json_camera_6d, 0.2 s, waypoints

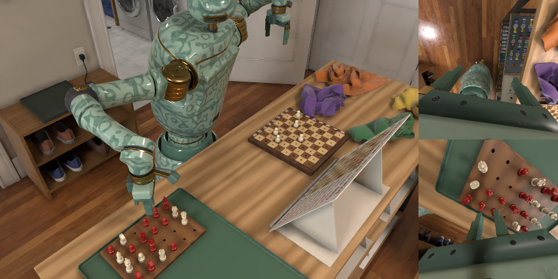R -167 188 981, 3 76 65, 3 65 -76, 24. L 314 -477 1630, 3 77 63, 56 51 -65, 110. Base. Camera 1630, -3 -77 -64
{"right": {"position": [-0.167, 0.188, 0.981], "rotation": [0.999, -0.046, 0.006, 0.034, 0.645, -0.763], "gripper": 0.024}, "left": {"position": [0.314, -0.477, 1.630], "rotation": [0.829, -0.375, 0.415, 0.559, 0.513, -0.652], "gripper": 0.110}, "base": [0.000, 0.000, 0.000]}

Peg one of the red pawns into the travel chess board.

{"right": {"position": [-0.184, 0.199, 0.979], "rotation": [0.999, -0.042, 0.010, 0.035, 0.642, -0.766], "gripper": 0.024}, "left": {"position": [0.314, -0.477, 1.630], "rotation": [0.829, -0.376, 0.415, 0.559, 0.513, -0.652], "gripper": 0.110}, "base": [0.000, 0.000, 0.000]}
